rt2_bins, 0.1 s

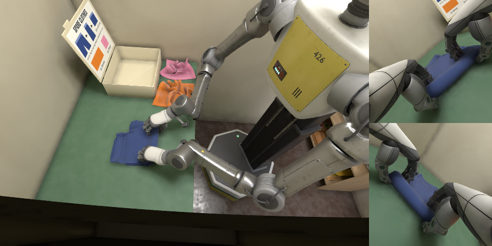R 604 -144 804, 28 -1 -96, 96 -2 28, 42, tips 14 20 134, 25 78 135, 6 78 135, -11 78 131. L 652 -14 804, 24 -15 -96, -80 53 -28, 40, tips 14 -21 134, 25 -78 135, 6 -77 135, -11 -78 131. Base. Camera 609 308 1654, -17 -47 -87, -96 29 3

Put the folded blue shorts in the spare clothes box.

0 128 127 128 128 124 130 169 128 128 128 128 127 128 128 127 128 128 127 128 128 128 128 125 124 128 174 128 128 128 128 129 128 128 129 128 128 129 128 128 128 128
